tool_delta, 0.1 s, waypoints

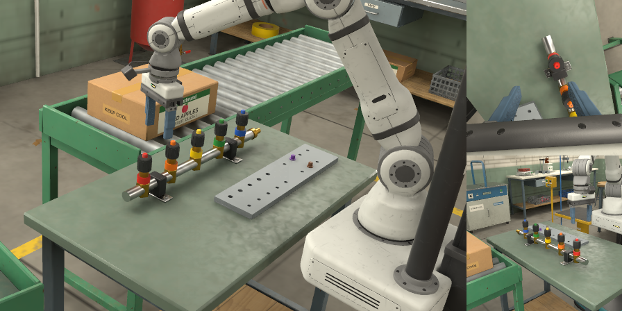R -97 647 1392, 0 100 0, -61 0 79, 70. Base. Camera 866, 6 45 89, 99 -12 0

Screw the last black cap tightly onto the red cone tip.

R494489493500500500500 B500500500
